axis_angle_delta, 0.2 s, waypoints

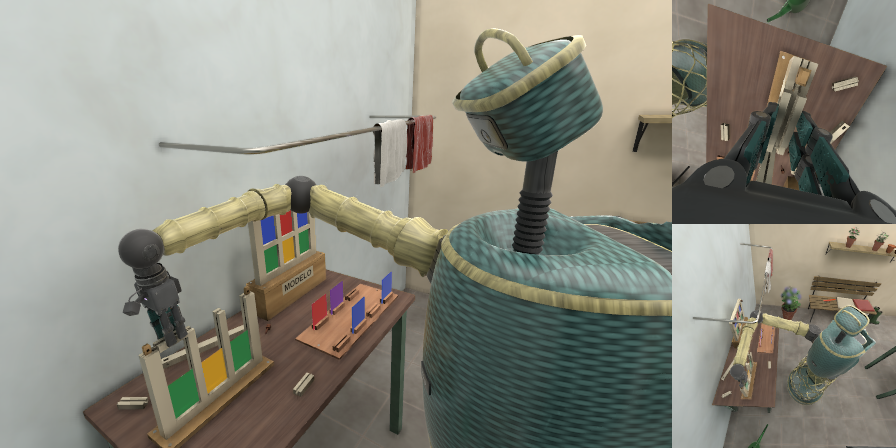R 768 -203 275, -5 -7 -100, 82 -57 0, 26. Base. Camera 356 521 801, 0 -94 -34, -100 1 -3

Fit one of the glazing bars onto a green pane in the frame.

position: 0.0 0.1 -0.6; rotation: -0.80 0.60 -0.02 1.1; gripper: 0.0
